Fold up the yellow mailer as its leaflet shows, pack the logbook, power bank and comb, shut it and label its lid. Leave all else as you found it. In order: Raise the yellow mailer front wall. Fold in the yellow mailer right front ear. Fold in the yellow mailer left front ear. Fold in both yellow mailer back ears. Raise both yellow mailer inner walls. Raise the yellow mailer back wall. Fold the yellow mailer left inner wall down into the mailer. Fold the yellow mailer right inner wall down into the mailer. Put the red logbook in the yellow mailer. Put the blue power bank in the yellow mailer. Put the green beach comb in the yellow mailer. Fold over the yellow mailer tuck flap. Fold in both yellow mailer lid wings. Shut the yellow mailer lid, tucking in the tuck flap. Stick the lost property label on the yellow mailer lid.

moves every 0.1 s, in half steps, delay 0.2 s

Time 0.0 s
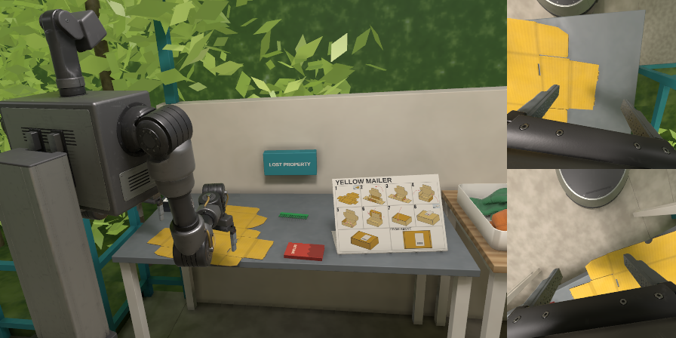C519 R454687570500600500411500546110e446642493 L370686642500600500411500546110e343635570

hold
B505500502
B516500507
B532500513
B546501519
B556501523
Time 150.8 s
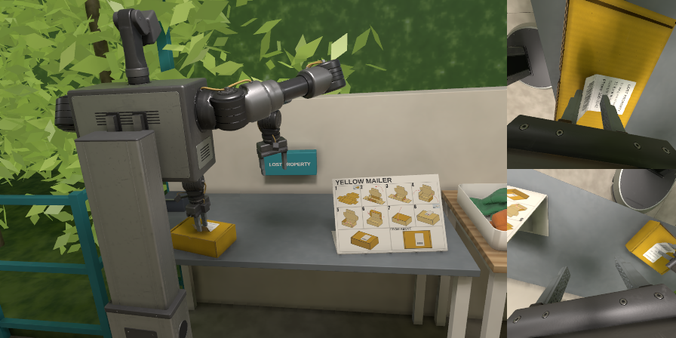C519 R509630611503599514407508463080e557539576 L430691618504600508544491589040e380591636

L500500500500500500540
L500500500500500500532
hold
hold
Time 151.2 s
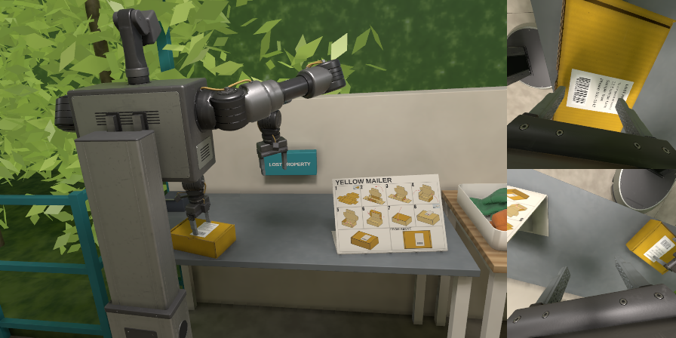C519 R509630611503599514407508463080e557539576 L430690618504600508544491589098e380590636

hold
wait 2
L489506524494500501475
L481514542489500505500
L482516541
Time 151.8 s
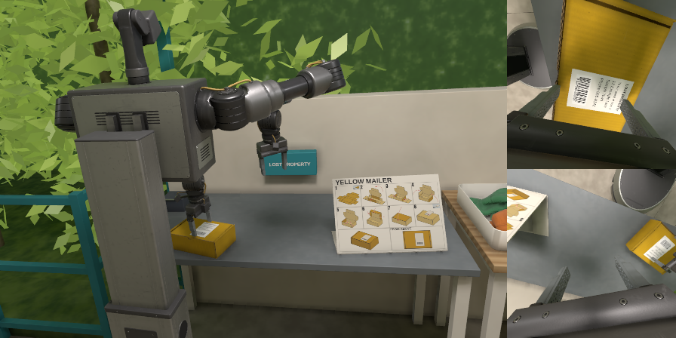C519 R509630611503599514407508463080e557539576 L430690618504600507545492589108e380590636

L490514518
L496510502
L499510497500500500500
L501508498
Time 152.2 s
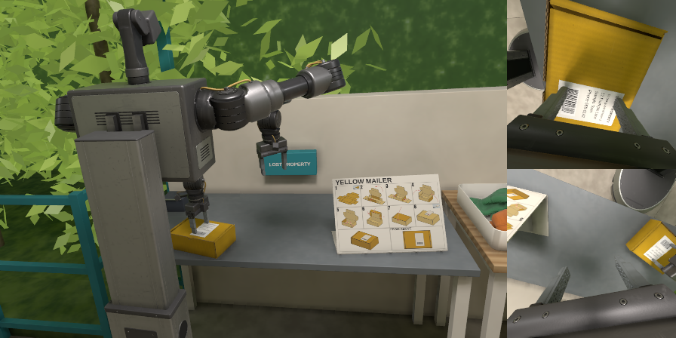C519 R509630612503599514407508463080e557539576 L427693624502600503545497589083e377590637

hold
L501498498
L508488496
L538486483
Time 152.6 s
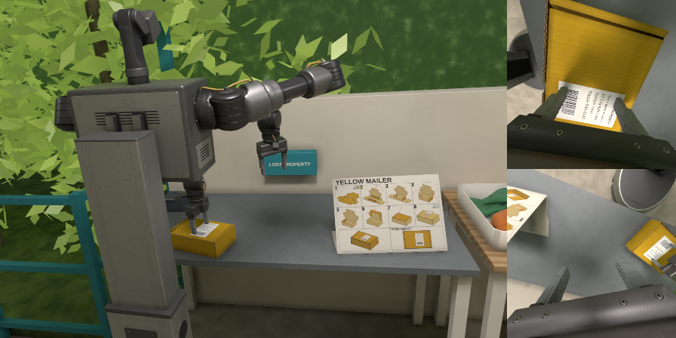C519 R509630611503599514407508463080e557539577 L427694624501600503545497589083e377591636

L566492468e565498479
L558502469e560504476
L529508486
L504510498
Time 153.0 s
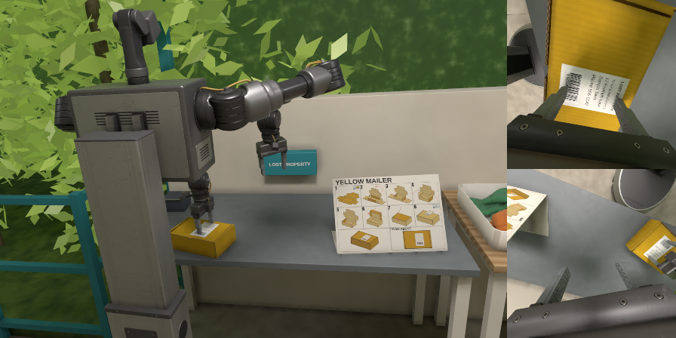C519 R509630611503599514407508463080e557539576 L435693620502600502545497589083e383591635

L497510501
L496508502
hold
L497498501
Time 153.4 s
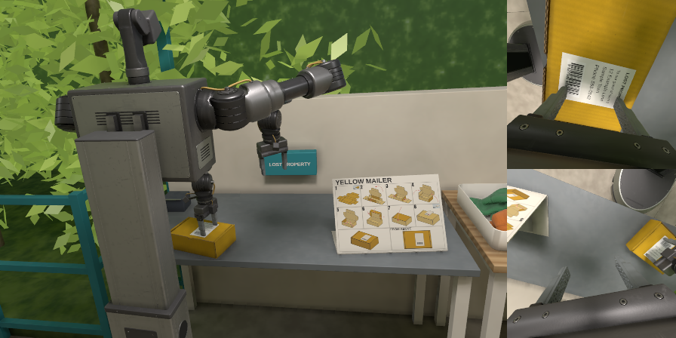C519 R509630611503599514407508463080e557539576 L437694619502600502544497590083e386592633

L497488501500500500465
L496486502500500500500
L495492504500500500460
L495498504500500500460
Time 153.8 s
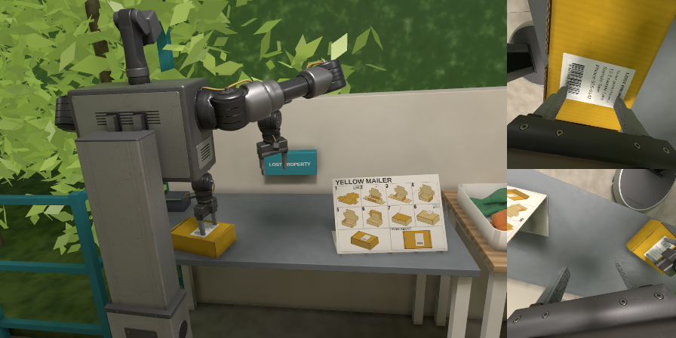C519 R510631611503599514407508463080e557539577 L437693619502600502545497589083e386591633

L496500502500500500460
L497504501500500500466
L500508500
L500510500
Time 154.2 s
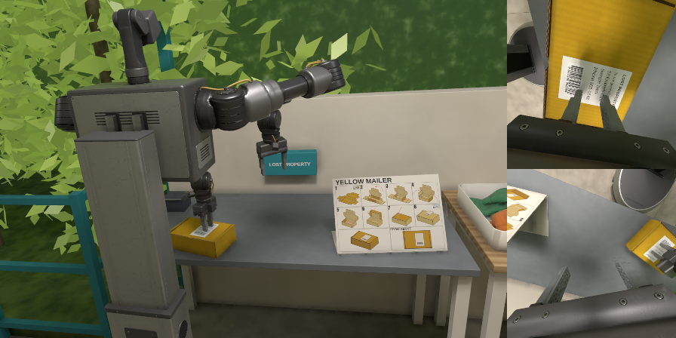C519 R509630611503599514407508463080e557539577 L436692620502600502545497589026e385591634

L500510500
L498510499
hold
L498496499
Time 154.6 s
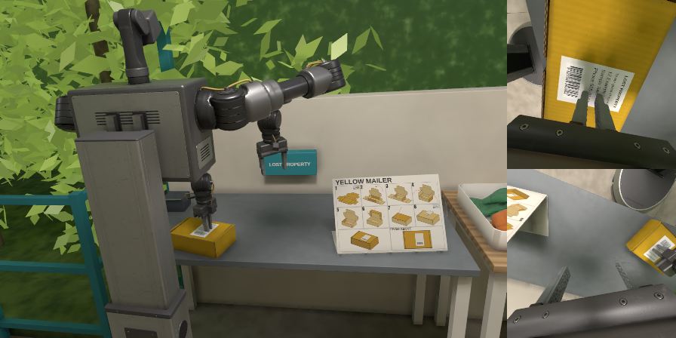C519 R509630611503599514407508463080e557539577 L436694620502600502545497589013e385592633

L493488503
L470486516
L448494527
L453502523
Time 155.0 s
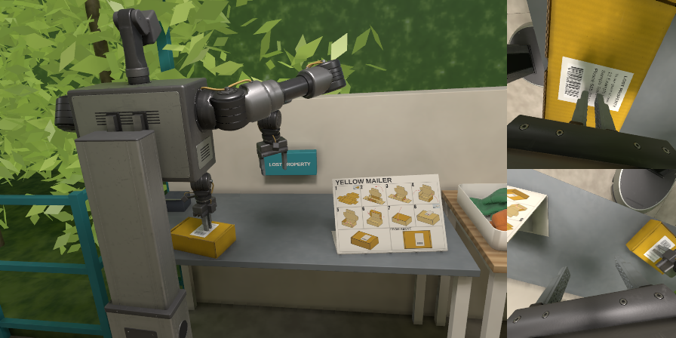C519 R510631611503599514407508463080e557539577 L435693620502600502545497589013e385591633

L477508509
L496510499
L501512498
L503510499
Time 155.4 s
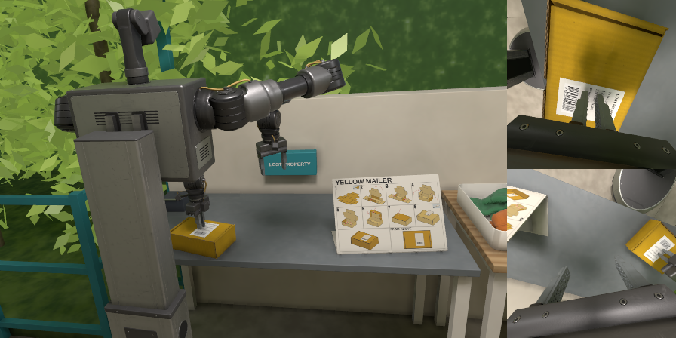C519 R509630611503599514407508463080e557539576 L428693624502600502545497589013e378590636

hold
L501496498
L501488498
L502486501
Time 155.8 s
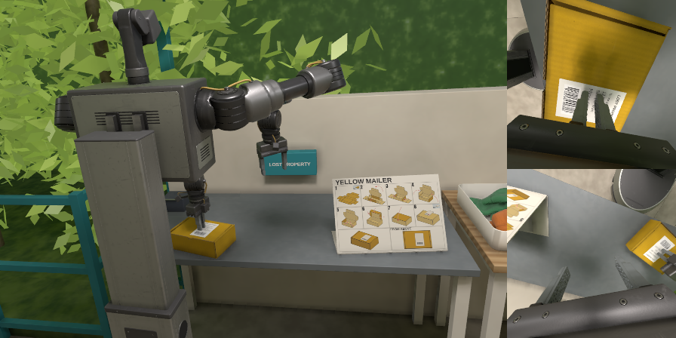C519 R509630611503599514407508463080e557539577 L428694624501600503545497589013e378591636

hold
hold
hold
hold
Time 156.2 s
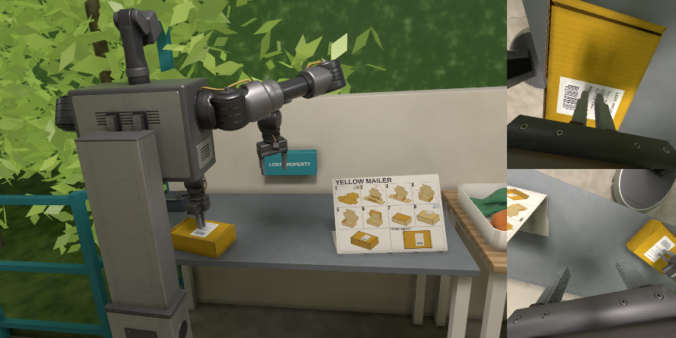C519 R510630611503599514407508463080e557539577 L428692624502600502545497589013e378590637

L495456494500500500540e496468517
L489412485500500500540e490442529
L470386477500500500540
L449396468500500500540
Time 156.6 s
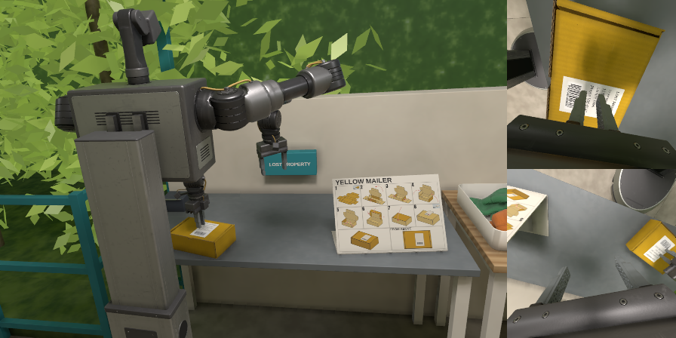C519 R509630611503599514407508463080e557539576 L428687623502600502545497589026e377589637

L431406467500500500540e457428531
L422416466500500500528e464416528
L433434471e471430521
L450454478
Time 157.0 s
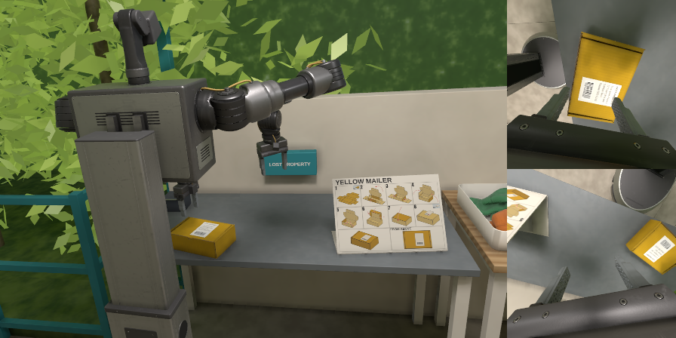C519 R509630611503599514407508463080e557539576 L418668617502600503545496589084e371576644

L475474487
L489490495
L498498499
hold
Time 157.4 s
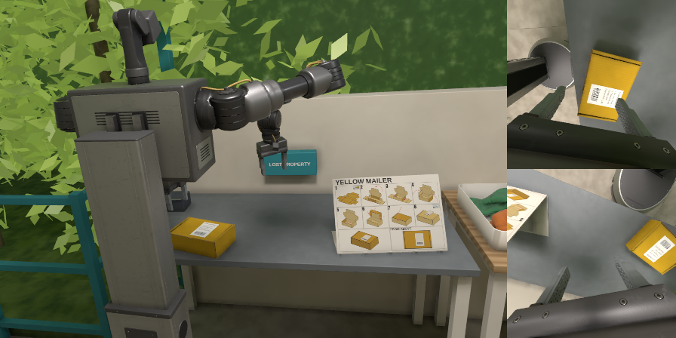C519 R509630611503599514407508463080e557539577 L409660614502600503544496590090e366566647

hold
hold
hold
hold
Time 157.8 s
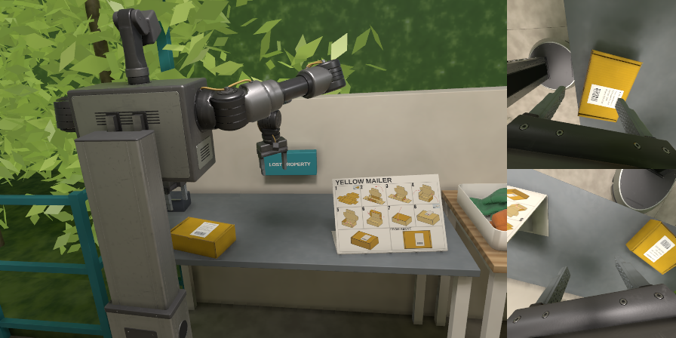C519 R509630611503599514407508463080e557539576 L409660614502600503545497589090e366566647

hold
hold
hold
hold
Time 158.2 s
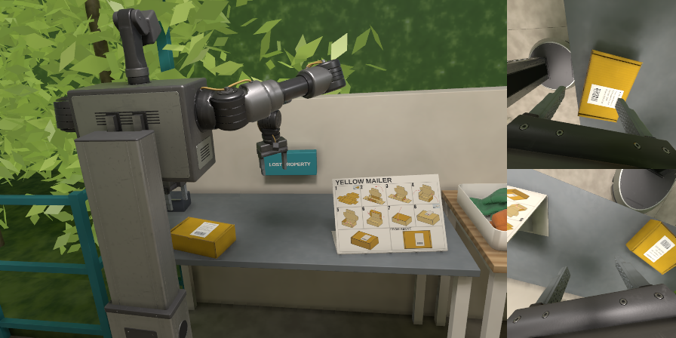C519 R509630611503599514407508463080e557539577 L409660614502600503545497589090e366566647

done
